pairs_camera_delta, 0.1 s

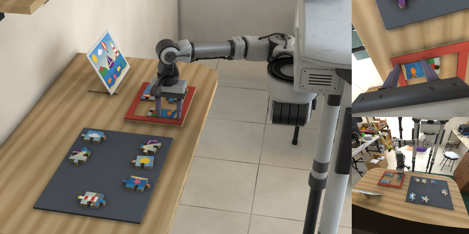R -23 -11 1845, 1 85 53, -98 -11 19, 55. Base. Camera 1030, -2 -84 -54

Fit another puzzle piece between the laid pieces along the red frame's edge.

position x=+1 y=-7 z=-5 grip=+8
